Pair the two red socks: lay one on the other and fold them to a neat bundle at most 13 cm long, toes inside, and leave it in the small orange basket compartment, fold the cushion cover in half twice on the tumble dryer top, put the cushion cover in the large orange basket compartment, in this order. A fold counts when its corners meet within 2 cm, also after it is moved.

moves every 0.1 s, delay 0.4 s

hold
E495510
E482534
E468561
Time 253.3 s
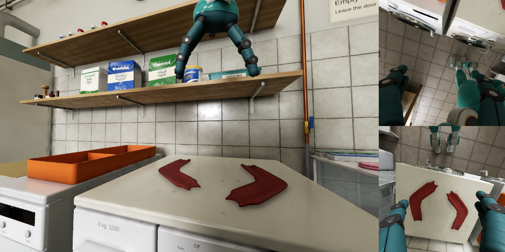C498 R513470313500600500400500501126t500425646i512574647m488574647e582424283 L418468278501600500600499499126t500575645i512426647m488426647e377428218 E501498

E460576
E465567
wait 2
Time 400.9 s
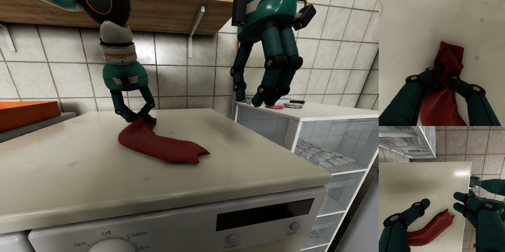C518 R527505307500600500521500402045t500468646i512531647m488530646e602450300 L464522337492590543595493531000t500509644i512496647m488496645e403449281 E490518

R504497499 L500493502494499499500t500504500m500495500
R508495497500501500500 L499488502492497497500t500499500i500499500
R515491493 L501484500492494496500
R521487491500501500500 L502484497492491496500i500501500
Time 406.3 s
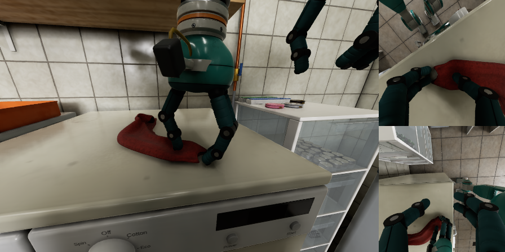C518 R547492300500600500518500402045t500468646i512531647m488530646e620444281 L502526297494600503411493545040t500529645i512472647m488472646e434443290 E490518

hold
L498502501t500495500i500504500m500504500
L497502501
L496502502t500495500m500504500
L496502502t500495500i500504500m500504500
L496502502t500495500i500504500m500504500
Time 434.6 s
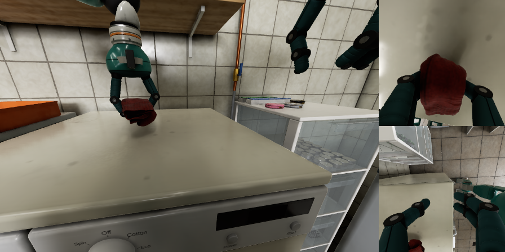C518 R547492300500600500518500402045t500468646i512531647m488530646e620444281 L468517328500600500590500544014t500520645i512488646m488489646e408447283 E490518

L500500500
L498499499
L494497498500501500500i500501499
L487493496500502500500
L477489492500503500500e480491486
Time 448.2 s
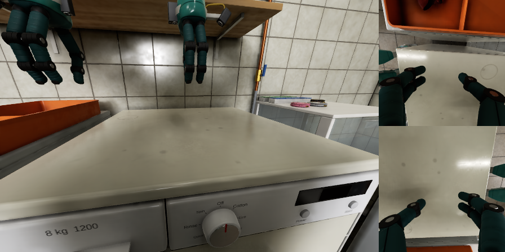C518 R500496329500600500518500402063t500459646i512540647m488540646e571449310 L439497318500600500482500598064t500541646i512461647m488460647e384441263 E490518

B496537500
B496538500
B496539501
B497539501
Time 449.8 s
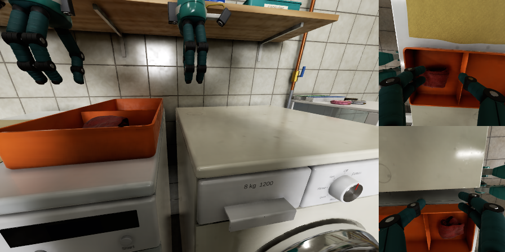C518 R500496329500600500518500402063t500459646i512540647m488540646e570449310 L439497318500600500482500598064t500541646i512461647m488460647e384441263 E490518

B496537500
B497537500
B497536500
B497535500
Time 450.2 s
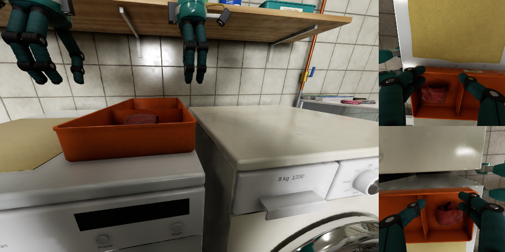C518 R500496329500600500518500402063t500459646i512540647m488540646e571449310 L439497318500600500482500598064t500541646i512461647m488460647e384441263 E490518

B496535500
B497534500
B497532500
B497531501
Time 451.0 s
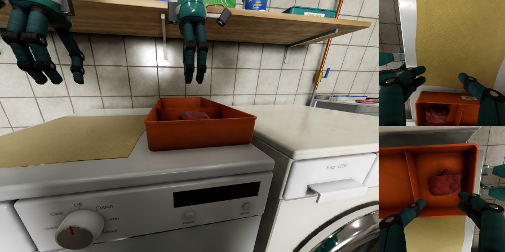C518 R500496329500600500518500402063t500459646i512540647m488540646e571449310 L439497318500600500482500598064t500541646i512461647m488460647e384441263 E490518

B498524500
B498522500
B498521500
B498519500
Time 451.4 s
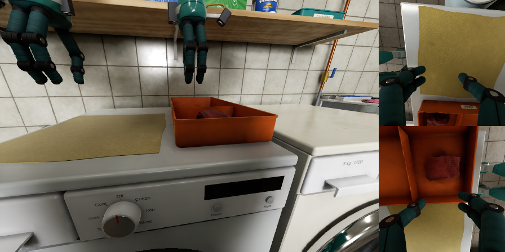C518 R500496329500600500518500402063t500459646i512540647m488540646e571449311 L439497318500600500482500598064t500541646i512461647m488460647e385441264 E490518

B498517500
B499516500
B499514500
B499512500
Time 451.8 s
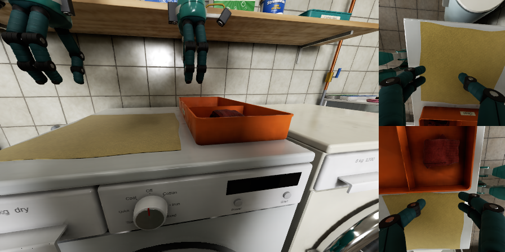C518 R500496329500600500518500402063t500459646i512540647m488540646e572449311 L439497318500600500482500598064t500541646i512461647m488460647e385441264 E490518

B499511500
B499509500
B499507500
B500504500
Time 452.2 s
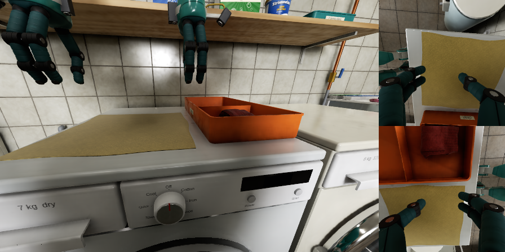C518 R500496329500600500518500402063t500459646i512540647m488540646e572449311 L439497318500600500482500598064t500541646i512461647m488460647e385441264 E490518

B500502500
hold
hold
hold
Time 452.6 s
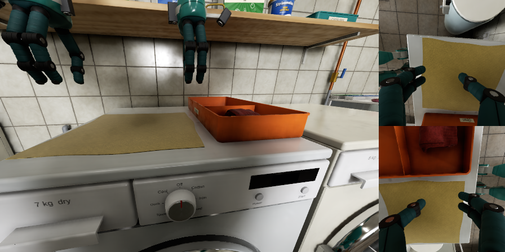C518 R500496329500600500518500402063t500459646i512540647m488540646e573449311 L439497318500600500482500598064t500541646i512461647m488460647e386441264 E490518

hold
R498502504 L499502504
R496505508 L497504509
R494509514500501500500 L494508516500501500500
R491511520 L491511523
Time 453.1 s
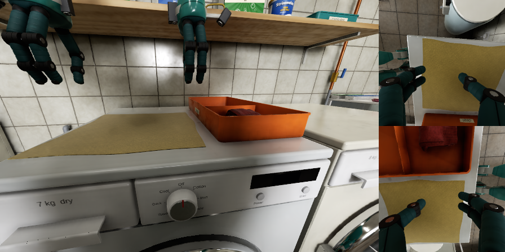C518 R500496329500600500518500402063t500459646i512540647m488540646e573449311 L439497318500600500482500598064t500541646i512461647m488460647e386441264 E490518

R489514524500502500500 L490514528500501500500
R487515526 L489516530500502500500
R488514525500501500500 L490515529
R490513521500501500500 L491512525501501500500
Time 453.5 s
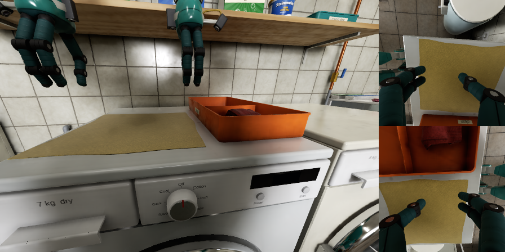C518 R498499334500600500517500401063t500459646i512540647m488540646e569451312 L437499323500600500483500599064t500541646i512461647m488460647e388443267 E490518

R493510516501501500500 L493508518501501500500
R496506510501501500500 L495506511
R498502504 L498503505
hold
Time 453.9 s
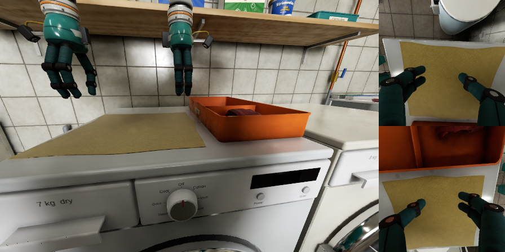C518 R493505344500600499515499401063t500459646i512540647m488540646e560455313 L433506336500600499485501599064t500541646i512461647m488460647e392448273 E490518

hold
R500505501 L500505500
R499512501 L500511501
R498522501e499508501 L500521502499501500500
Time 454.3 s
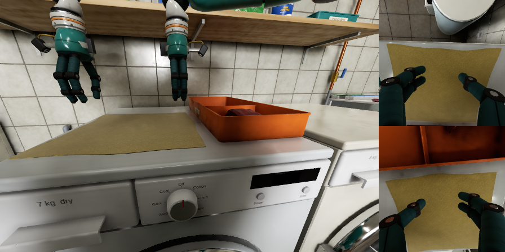C518 R491507348500600500514500401063t500459646i512540647m488540646e558456313 L431508340500600500486500599064t500541646i512461647m488460647e393449274 E490518

R498528501499501500500e499511501 L500529503
R498531501e498515501 L500532503
R499530502e498516501 L501530502
R499522501e498511501 L501522502500500500500
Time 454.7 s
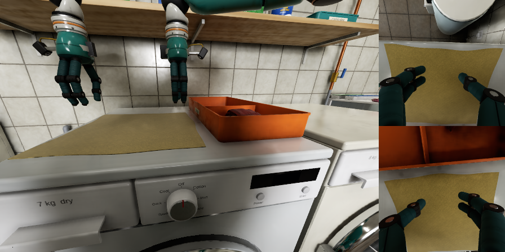C518 R491511348500600500514500401063t500459646i512540647m488540646e557458314 L431511340500600500486500599064t500541646i512461647m488460647e393452275 E490518

R500517500 L500517500
R500509500 L500509500
R500505500 L500505500
Li500499500
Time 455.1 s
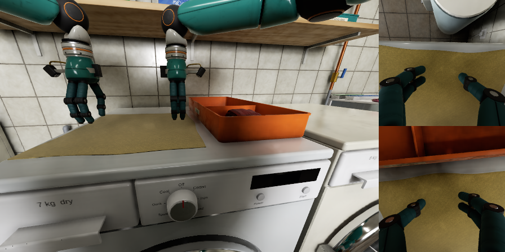C518 R491524349500600499513499401063t500459646i512540647m488540646e557464314 L431525341500600499487501599064t500541646i512461647m488460647e394458276 E490518

R499504500499500500500t500499500
Ri500501500
hold
R500504500t500504500i500496500m500496500 Lt500496500i500504501m500504500
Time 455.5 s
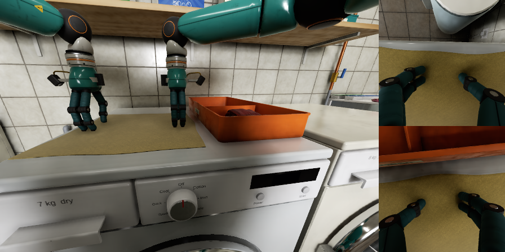C518 R490527349500600500513500401063t500459645i512539646m488540646e557465314 L431527341500600499487501599064t500541646i512461646m488460647e394458277 E490518

Rt500505500i500495500m500495500 Lt500495500i500505501m500505500
hold
Rt500505500i500495500m500495500 Lt500495500i500505500m500505500
Rt500505500i500495500m500495500 Lt500495500i500505500m500505500
Ri500495500 Lt500495500m500505500
Rt500505500i500495500m500495500 Lt500495500i500505500m500505500
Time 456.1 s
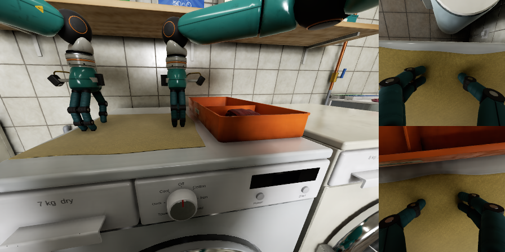C518 R490527349500600500513500401059t500461645i512537646m488537646e557465314 L431527341500600499487502599059t500539646i512462646m488462647e394458277 E490518

Ri500496500m500495500 L499504501t500495500m500505500
Rt500504500i500496500 Lt500495500i500505501m500505500
Rt500504500i500496500m500495500 Lt500495500m500505500
Rt500504500i500496500 Lt500494500i500504501m500505500
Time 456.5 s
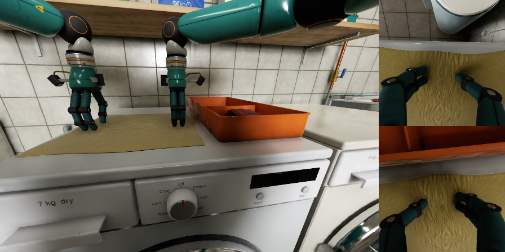C518 R490527349500600500513500401052t500464645i512533646m488533646e557465314 L431527341500600499487501599052t500534646i512465646m488466647e394458277 E490518

Rt500504500i500496500m500496500 Lt500494500i500505500m500505500
Rt500504500i500496500m500496500 Lt500494500i500505500m500505500
Ri500496500m500496500 Lt500494500i500505500m500505500
Rt500504500i500496500m500496500 Lt500494500i500504500m500505500
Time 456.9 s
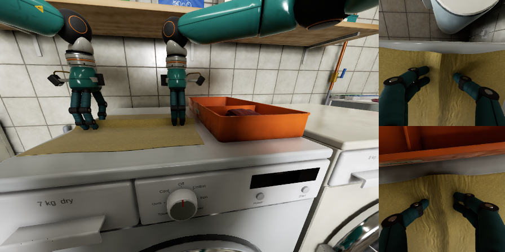C518 R490527349500600500513500401045t500467645i512529646m488528646e557465314 L431527341500600499487501599043t500529646i512468646m488470647e394458277 E490518

Rt500499500i500496500m500496500 Lt500494500i500504501m500505500
Ri500496500m500496500 Lt500494500i500504501m500505500
Ri500496501m500496501 Lt500494500i500504501m500505500
Rt500499501i500496501m500496501 Lt500494500i500505500m500505500
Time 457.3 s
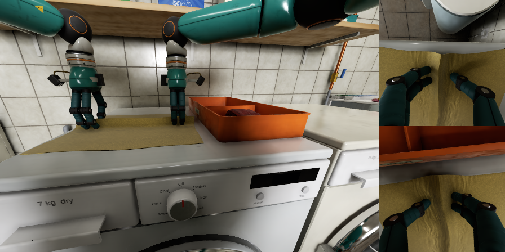C518 R490527349500600500513500401038t500469645i512525646m488524646e557465314 L431527341500600499487501599032t500523646i512473646m488475647e394458277 E490518

Rt500499501i500496501m500496501 Lt500494500i500505500m500505500
Ri500495500m500495500 Lt500494500i500505500m500505500
Ri500495500m500494500 Lt500494500m500505500
Ri500495500m500494500 Lt500494500i500504501m500505500
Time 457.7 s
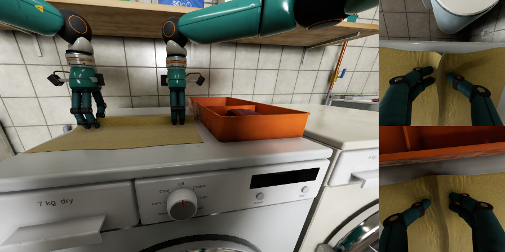C518 R490527349500600499513499401035t500469645i512521646m488520647e557465314 L431527341500600499487501599021t500516646i512477646m488479647e394458277 E490518

Ri500495500m500494500 Lt500494500i500504501m500505500
Ri500495500m500494500 Lt500494499i500504500m500505500
Ri500495500m500494500 Lt500493499i500505500m500506500
Ri500495500m500495500 Li500505500m500506500
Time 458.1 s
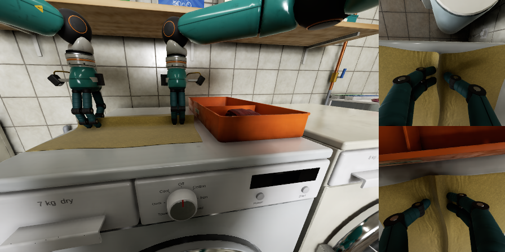C518 R490527349500600499513499401029t500469645i512516647m488515647e557465314 L431527342500600499487501599010t500511646i512482646m488484647e394458277 E490518

Ri500495500m500495500 Lm500503499
Ri500495500m500495500 Lt500498499i500506500m500501499
Ri500495500m500495500 Lt500496498i500502499m500503499
Ri500495500m500495500 Lt500486493i500510496m500511496
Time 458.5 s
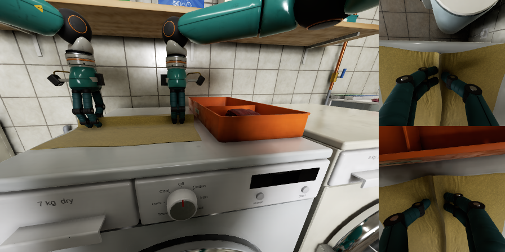C518 R490527349500600499513499401023t500469645i512510647m488509647e557465314 L431527341500600499487501599003t500506646i512485647m488488647e394458277 E490518

Ri500495500 Lt500476486i500517492m500519491
Rt500506499i500497498m500496498 Lt500470480i500522489m500525488
Rt500518495i500490494m500489494
Rt500528490i500483490m500482489 Lt500471481
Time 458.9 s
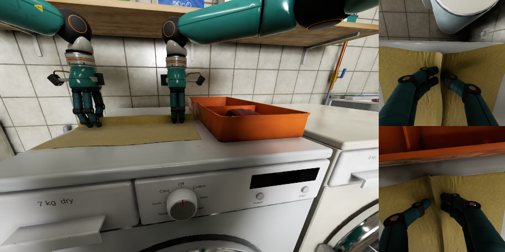C518 R490527349500600499513499401017t500469645i512504646m488503647e557465314 L431527341500600499487501599002t500506647i512487647m488488647e394458277 E490518

Rt500526490i500483491m500482490
Ri500485492
Rt500521491i500485491m500484491
Ri500484491
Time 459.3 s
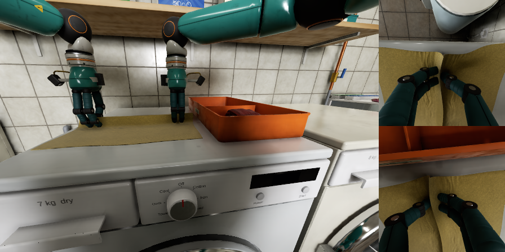C518 R490527349500600499513499401002t500478643i512497643m488497644e557466314 L431527341500600499487501599000t500505646i512488646m488488647e394458277 E490518

hold
Rt500522491
hold
R500501501 L499503500
R500495501 L499497500
R500487500t500522490i500484490 L499490500
R501478500 L500480500
R501475500 L500474499
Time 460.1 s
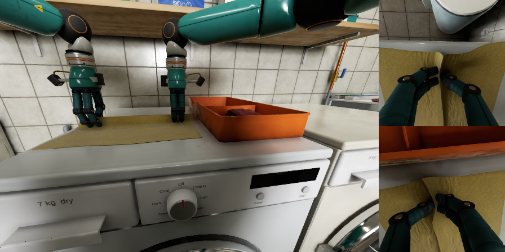C518 R490527349500600499513499401000t500480643i512496644m488496644e556466314 L431527341500600499487501599000t500505646i512488646m488489647e394458277 E490518

R501477500 L499477499
R501483500 L499484500e501489498
R500491500 L500491500
L500497500
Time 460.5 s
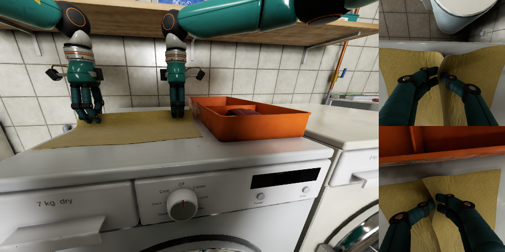C518 R490520349500600499513499401000t500481643i512496644m488496644e556462314 L431521341500600499487501599000t500505646i512488646m488489647e394455276 E490518

hold
hold
hold
R501494497500501500500 L500494499500502500500
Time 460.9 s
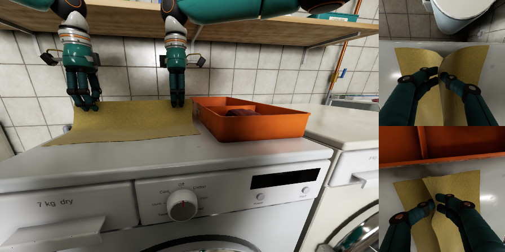C518 R490514349500600499513499401000t500481643i512496644m488496644e556459314 L431515341500600499487501599000t500505646i512488646m488489647e394452276 E490518

R501486493500503500500 L500486499500504500500
R502475486500507500500 L501475499500506500500
R503466480500509500500e511480497 L501466498500508500500
R503459478501510500500e509474496 L502460498501510500500
R503458476501510499500e507475495 L502459497501511500500
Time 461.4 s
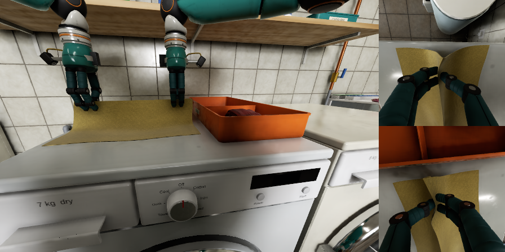C518 R490512348500600499512499401000t500481643i512496644m488496644e557458313 L431513341500600499489501599000t500505646i512488646m488489647e394451275 E490518

R503461476500511500500e507479495 L503461498501511501500
R503466476500512500500e507480495 L506465500501512501500
R505476476500514499500 L512476503502514501500
R506485475501516499500 L516485506503516500500
